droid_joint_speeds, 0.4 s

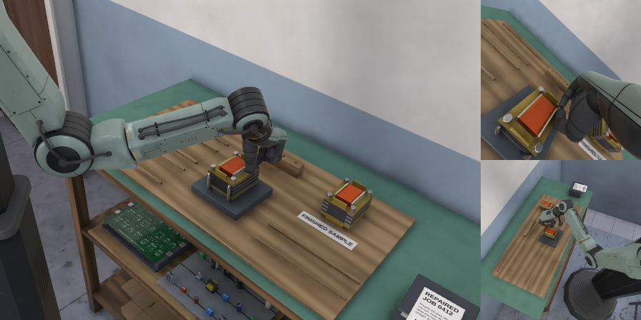R joints 88 17 91 28 -82 -47, 203 -553 88, 1 0 -100, 77 -63 1, 0, tips 22 44 128, 25 69 130, 8 52 79, -13 49 71. Torso joints 752. Base. Camera -633 -324 744, 79 -18 -59, -16 -98 9

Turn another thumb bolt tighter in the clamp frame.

[-0.02, -0.03, 0.05, -0.07, 0.05, 0.14, 1.00, 0.000, 0.000, 0.000, 0.000, 0.000, 0.000, 0.000, 0.005, -0.004, 0.000, 0.005, -0.006, 0.000, 0.000, 0.000, 0.000]
